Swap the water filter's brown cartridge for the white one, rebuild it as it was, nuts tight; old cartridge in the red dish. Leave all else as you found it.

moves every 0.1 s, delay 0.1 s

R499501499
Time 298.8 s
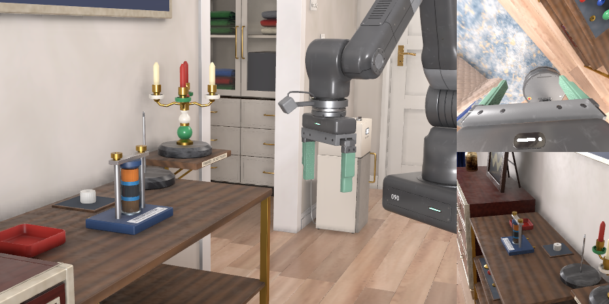C510 R546570560500600500453500588110e596445593

B502501497
B506503490
R499502498 B511505479
B517507468
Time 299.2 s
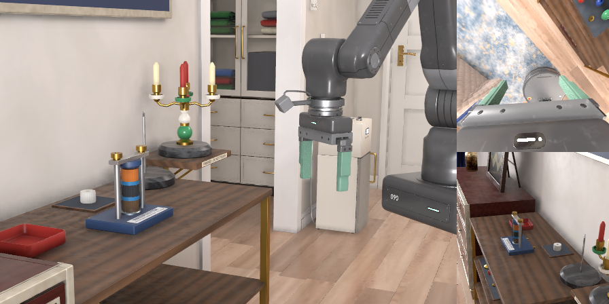C510 R543569560500600500455500589110e595445592

R499502498 B523510458
B529512450
B533513442
B537514434
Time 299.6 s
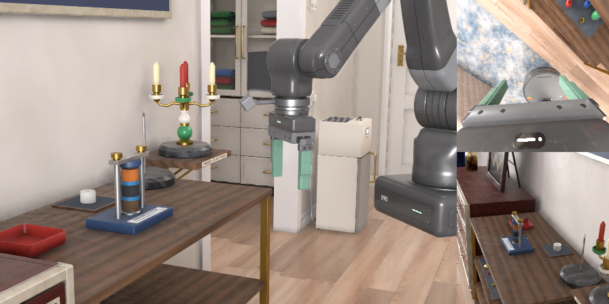C510 R529570564500600500465500594110e583445591

B540515428
B542516424
B543517422
B545517420
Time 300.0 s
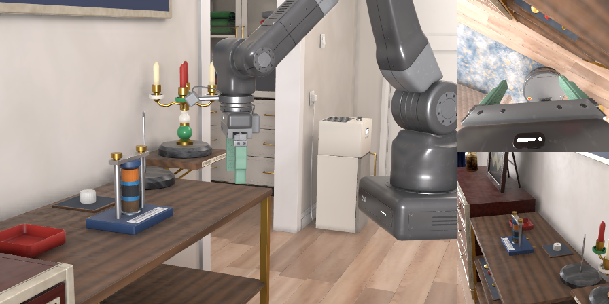C510 R500570579500600500488500599110e562445591

B545517420
B546518420
B543516423
B539514428
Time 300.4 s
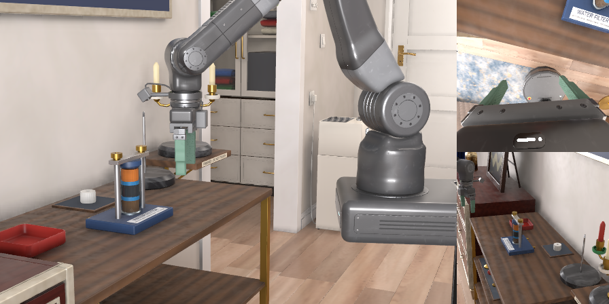C510 R477570597500600500509500600110e540444598

B536514434
B532513441
B528511448
B523509458
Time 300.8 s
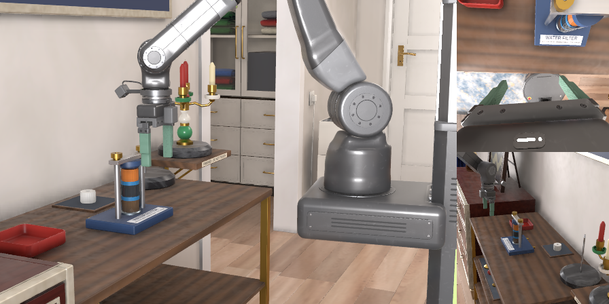C510 R459571621500600499529501596110e523444607

B518508468
B512506478
B506503487
hold
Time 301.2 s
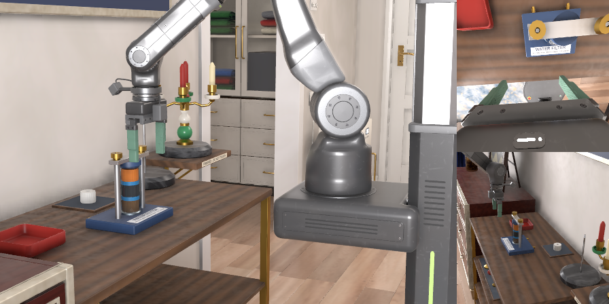C510 R453570632500600500539500592110e518442613

hold
hold
hold
R500494505500518500460
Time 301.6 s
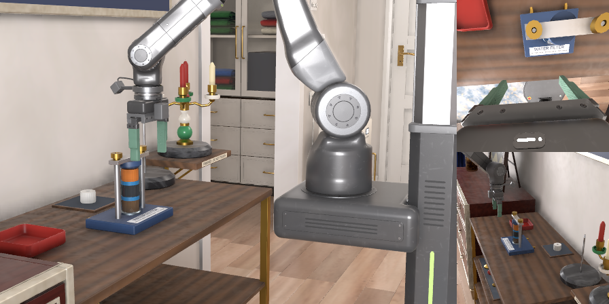C510 R453570632500600500540500592110e518442613

R499486511500536500460
R497482520500543500460
R494483528500544500500
R492485535500544500460
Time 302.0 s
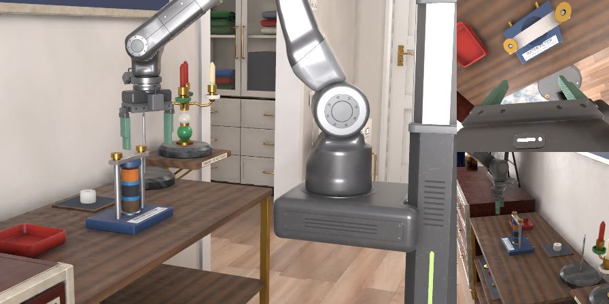C510 R452564638500600500579500561095e520441615

R492487537500543500466
R492489538501543500500
R492491539501543500500
R492496538500543500500
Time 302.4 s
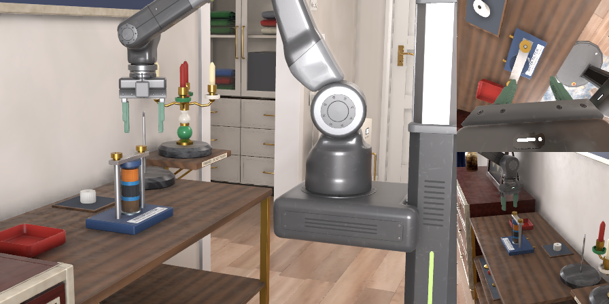C510 R448559652500600500600500509070e519442621

R493500535500544500500
R494505526501544500500
R497509517501540500500
R499511508501526501500
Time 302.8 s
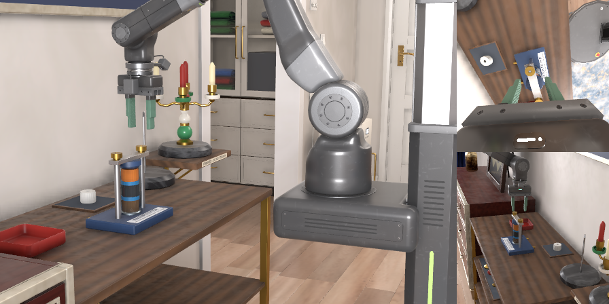C510 R444559667501600500584499446050e514445628

R500509503501511501500
R501506499
R501503499500500500500
hold
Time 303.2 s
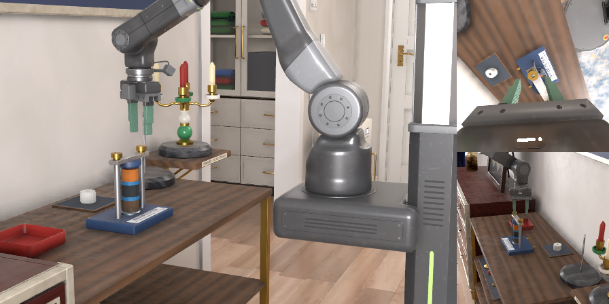C510 R443562670500600500569500427050e512446629

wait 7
R502500499
R503500499
hold
hold
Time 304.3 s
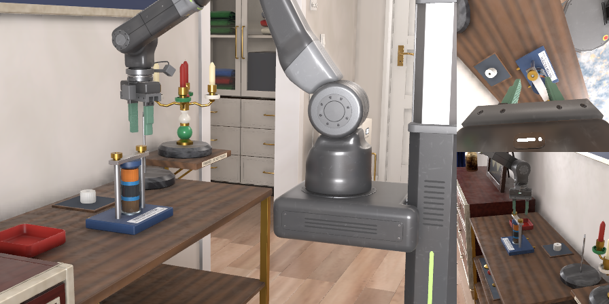C510 R444562670500600500569500428050e512446629

hold
R502509499500500500490
R502517499500499500500
R501521500
R501520500
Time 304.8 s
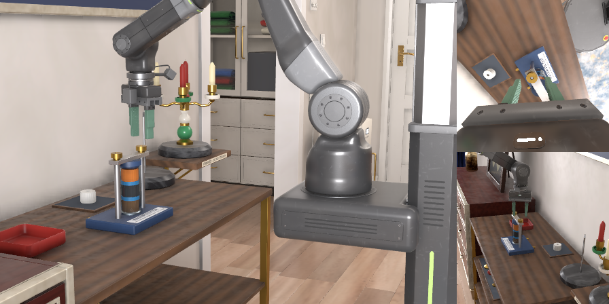C510 R444565669500600500569500428050e510447630

R501517499
R501512499
hold
hold
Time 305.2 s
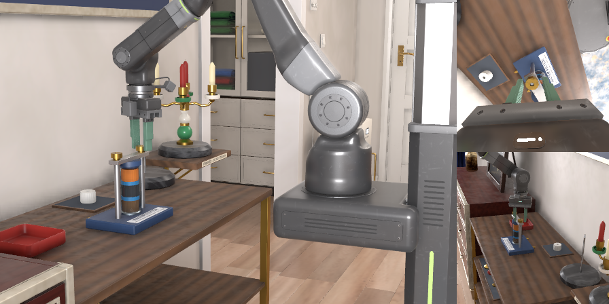C510 R444573669500600500570500428040e506450631

hold
R502501499500500500460
hold
hold
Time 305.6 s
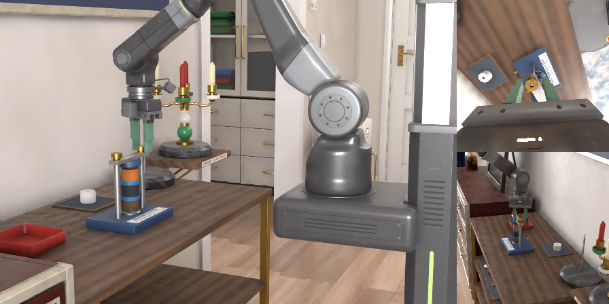C510 R444573669500600500570500428040e506450631

R501500500
hold
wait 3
R502500498500477500500
R502500498500454500500
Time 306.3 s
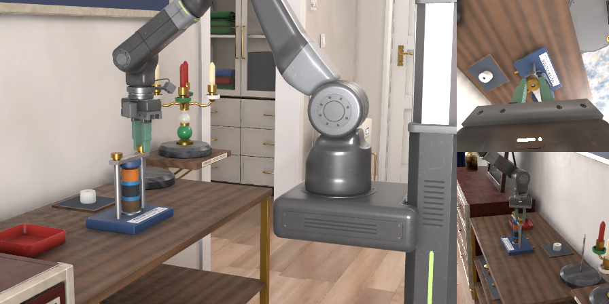C510 R444573670500600500570500428025e506450631

R502500498499445500500
R502500498499444500500
R502500498500444500500
R503500498500444500500
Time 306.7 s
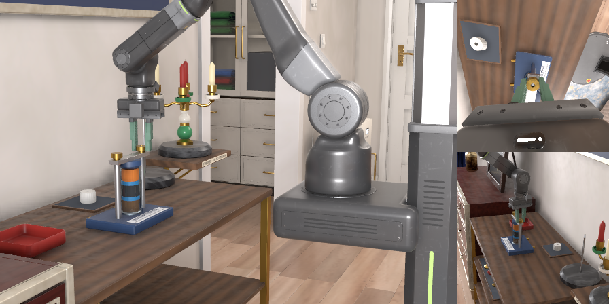C510 R444573670500600500600500493025e506450631

R503500498500444500500
R503500498500443500500
R503500498500443499500
R504500498500444499500
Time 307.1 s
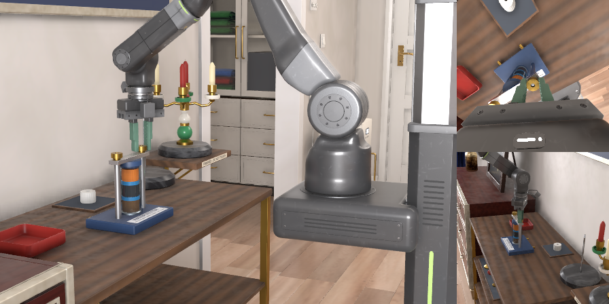C510 R443573670499600500572500569025e506450631

R504500498500444499500
R504500498500444499500
R504500499500444499500
R504500499500444499500
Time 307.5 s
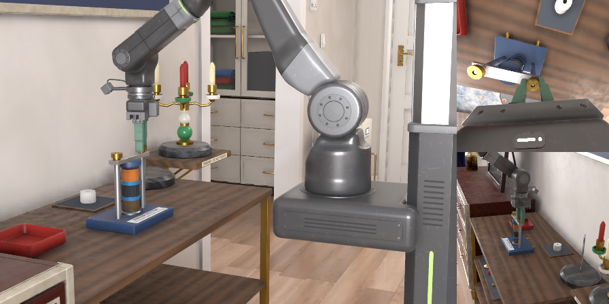C510 R443573670499600500499500600025e506450631

R504500499500444500500
R504500499500444500500
R504500500501444500500
R504500500501443500500
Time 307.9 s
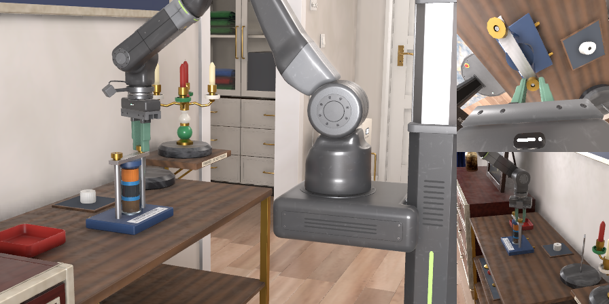C510 R443573669500600499426500567025e506450631

R503500500501443500500
R503500500501444500500
R503500500501444500500
R503500500500444500500
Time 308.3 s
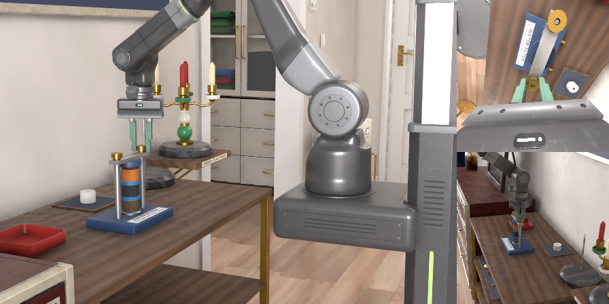C510 R444573669500600500400500490025e506450631

R502500500500444500500
R502500500500447500500
R502500500500467500500
R502500500500488500500
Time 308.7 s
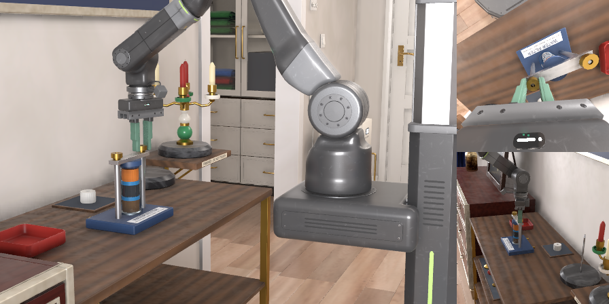C510 R444573669500600500438500421025e506450631

hold
hold
R502500500500500500510
R502500500500500500509
hold
